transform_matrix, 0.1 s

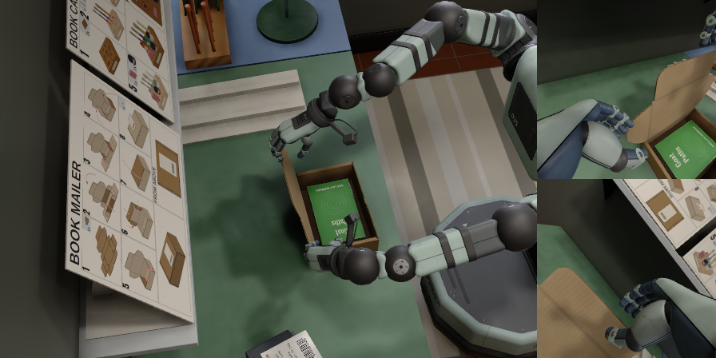R 677 -9 308, 18 3 -98, 98 -1 18, 33, tips 12 17 104, 17 62 105, 4 62 105, -11 63 102. L 643 183 231, -34 -65 -68, -94 15 32, 33, tips 13 -17 104, 18 -62 105, 3 -63 105, -11 -63 102. Base. Camera 833 936 1653, -6 -55 -83, -98 21 -7
right matrix: 0.002 0.984 0.180 0.677 0.999 -0.008 0.031 -0.009 0.032 0.180 -0.983 0.308; gripper: 0.033; thumb: 0.012 0.017 0.104; index: 0.017 0.062 0.105; middle: 0.004 0.062 0.105; ring: -0.011 0.063 0.102
left matrix: 0.108 -0.935 -0.337 0.643 -0.744 0.149 -0.652 0.183 0.660 0.321 -0.679 0.231; gripper: 0.033; thumb: 0.013 -0.017 0.104; index: 0.018 -0.062 0.105; middle: 0.003 -0.063 0.105; ring: -0.011 -0.063 0.102
base: 0.000 0.000 0.000

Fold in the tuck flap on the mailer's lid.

right matrix: 0.003 0.984 0.179 0.688 0.999 -0.008 0.031 -0.012 0.032 0.179 -0.983 0.288; gripper: 0.022; thumb: 0.013 0.026 0.103; index: 0.017 0.058 0.105; middle: 0.004 0.060 0.105; ring: -0.011 0.058 0.102
left matrix: 0.109 -0.935 -0.338 0.644 -0.744 0.149 -0.651 0.183 0.659 0.322 -0.679 0.230; middle: 0.003 -0.062 0.105
